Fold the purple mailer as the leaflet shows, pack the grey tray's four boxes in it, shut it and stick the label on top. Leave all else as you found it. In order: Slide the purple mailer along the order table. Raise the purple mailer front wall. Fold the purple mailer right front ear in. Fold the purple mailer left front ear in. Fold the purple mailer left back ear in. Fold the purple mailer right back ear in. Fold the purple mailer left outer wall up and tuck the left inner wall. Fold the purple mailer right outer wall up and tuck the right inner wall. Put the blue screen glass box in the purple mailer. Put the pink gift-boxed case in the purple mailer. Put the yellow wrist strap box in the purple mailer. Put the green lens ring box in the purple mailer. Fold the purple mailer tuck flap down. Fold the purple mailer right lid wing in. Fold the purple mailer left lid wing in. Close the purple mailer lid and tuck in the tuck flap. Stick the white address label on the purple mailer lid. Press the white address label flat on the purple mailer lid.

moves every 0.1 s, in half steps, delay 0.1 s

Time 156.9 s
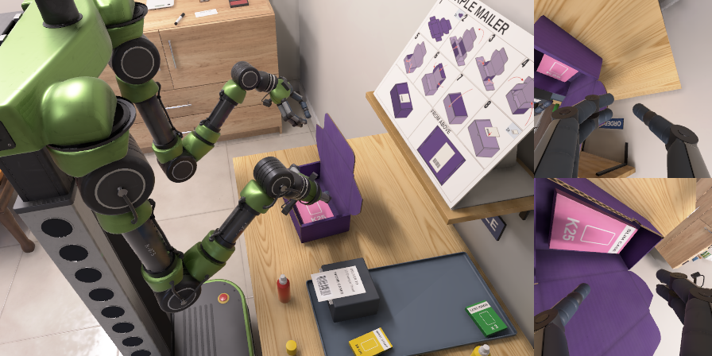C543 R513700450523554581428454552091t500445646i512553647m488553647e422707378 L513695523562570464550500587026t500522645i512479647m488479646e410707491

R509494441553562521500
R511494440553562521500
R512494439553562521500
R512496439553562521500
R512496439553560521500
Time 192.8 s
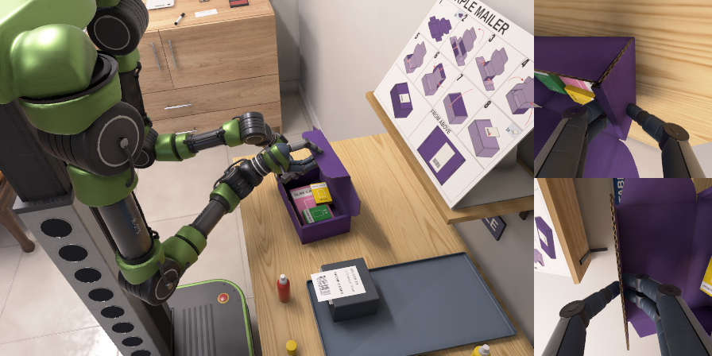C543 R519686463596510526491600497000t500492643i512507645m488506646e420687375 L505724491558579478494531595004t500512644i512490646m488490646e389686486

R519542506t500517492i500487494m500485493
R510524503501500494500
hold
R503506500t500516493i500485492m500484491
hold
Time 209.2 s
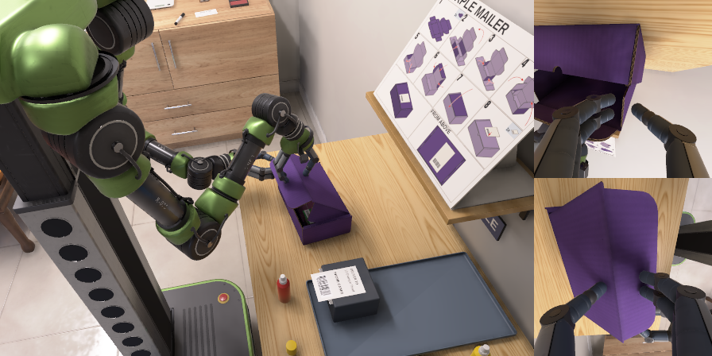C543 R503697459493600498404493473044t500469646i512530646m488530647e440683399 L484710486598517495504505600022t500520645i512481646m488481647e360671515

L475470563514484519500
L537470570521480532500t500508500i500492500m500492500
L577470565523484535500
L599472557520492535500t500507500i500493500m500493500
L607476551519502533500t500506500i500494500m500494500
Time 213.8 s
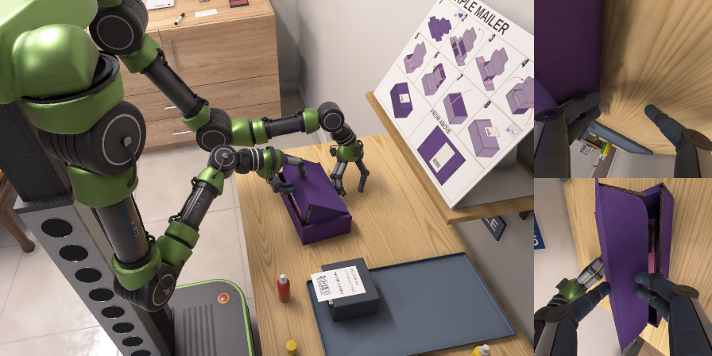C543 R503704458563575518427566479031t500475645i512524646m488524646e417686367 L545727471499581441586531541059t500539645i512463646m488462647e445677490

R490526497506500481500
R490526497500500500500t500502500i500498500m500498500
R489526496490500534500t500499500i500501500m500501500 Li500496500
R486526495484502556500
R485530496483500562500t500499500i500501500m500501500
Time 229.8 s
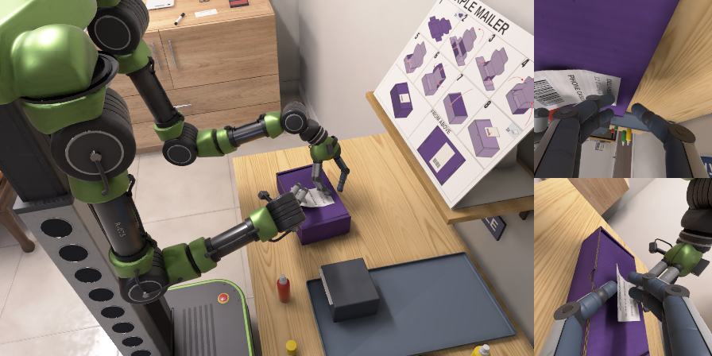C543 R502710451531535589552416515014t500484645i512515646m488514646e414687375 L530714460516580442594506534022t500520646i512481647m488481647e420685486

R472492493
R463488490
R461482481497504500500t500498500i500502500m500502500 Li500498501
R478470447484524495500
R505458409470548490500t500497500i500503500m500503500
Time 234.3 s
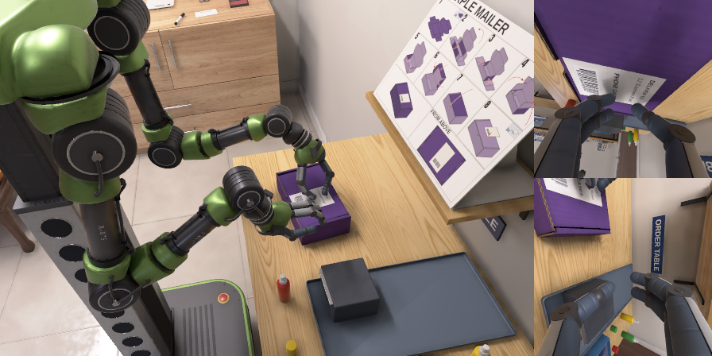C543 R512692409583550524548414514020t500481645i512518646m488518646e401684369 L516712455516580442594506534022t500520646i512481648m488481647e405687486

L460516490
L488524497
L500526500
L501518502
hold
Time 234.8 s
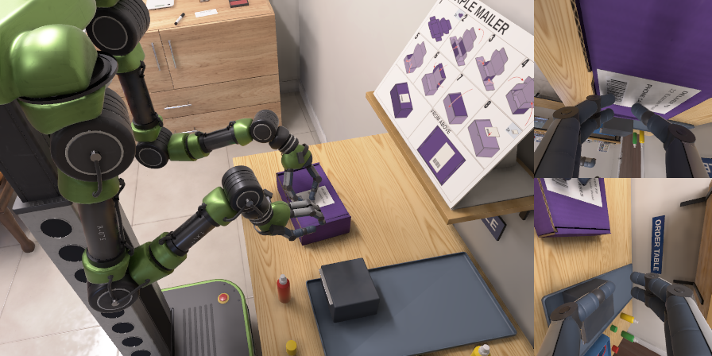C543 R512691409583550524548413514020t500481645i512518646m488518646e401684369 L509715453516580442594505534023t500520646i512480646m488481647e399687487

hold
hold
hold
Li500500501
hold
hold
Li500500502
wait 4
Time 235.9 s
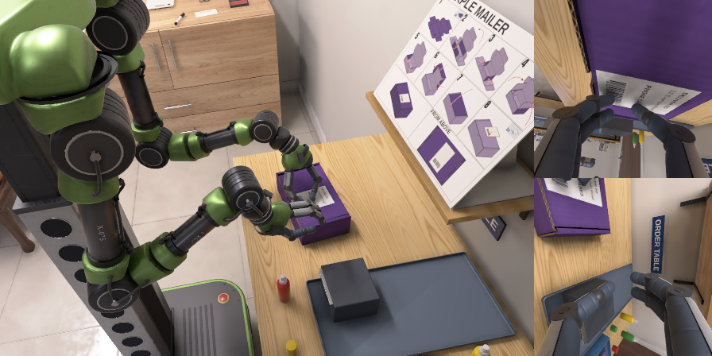C543 R512691408583550524548413514020t500481645i512518646m488518646e401684369 L509715453516580442594506534022t500520646i512480647m488481647e400687487

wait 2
L500490500
L500470507
L500444540
L496430582i500500499
L493434615
L492444630498500501500
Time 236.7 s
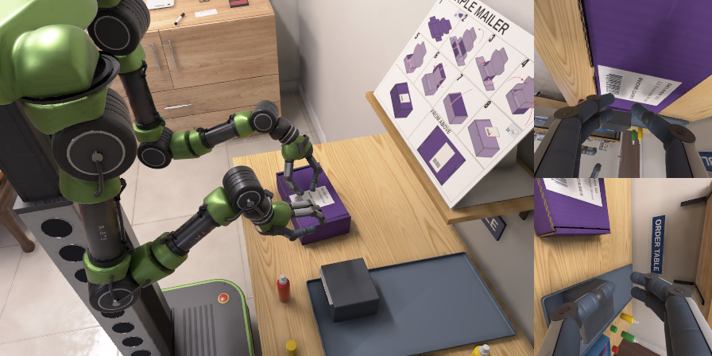C543 R512692409583550524548413514020t500481645i512518646m488518646e401684369 L509706461516580442594505534022t500520646i512481647m488481647e402687486

L491452636
L491454633500500500500
L491462613
L492470588
L495484551
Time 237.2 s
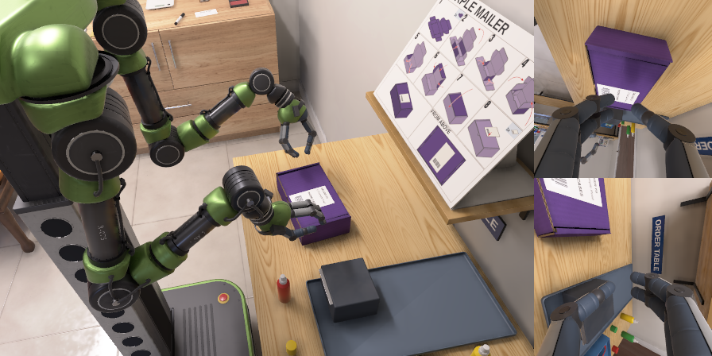C543 R512692409583550524548413514020t500481645i512518646m488518646e401684369 L508696489517579441594506534022t500520646i512480647m488481647e409687489

L497492522
L498498504502500499500
hold
hold
hold
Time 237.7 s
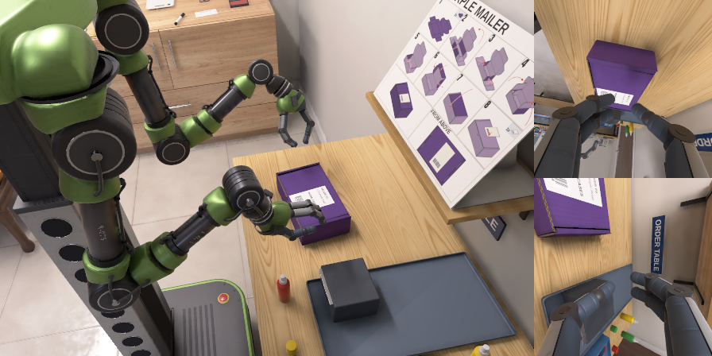C543 R512692409583550524548413514020t500481645i512518646m488518646e401684369 L507694494517580442594505534022t500520646i512480647m488481647e410687489

hold
hold
hold
hold
hold
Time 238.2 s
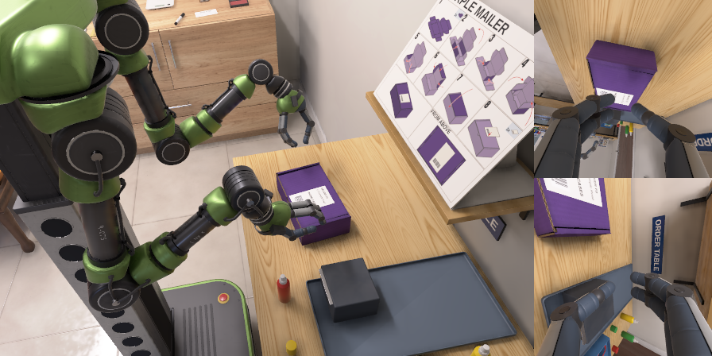C543 R512692409583550524548413514020t500481645i512518646m488518646e401684369 L507694493517580442594505534022t500520646i512480647m488481647e410687489

hold
hold
hold
hold
hold
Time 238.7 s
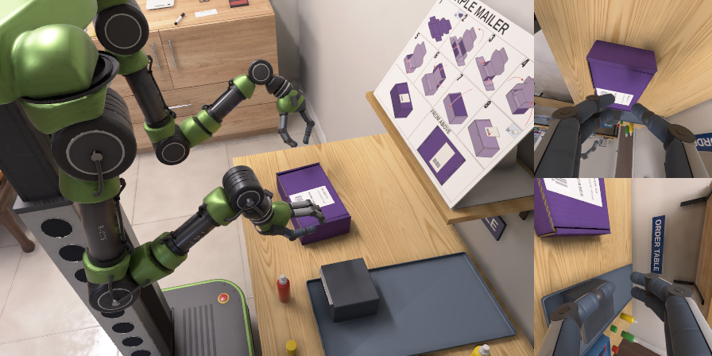C543 R512692409583550524548413514020t500481645i512518646m488518646e401684369 L507694493517580442594505534022t500520646i512480647m488481647e410687489

done
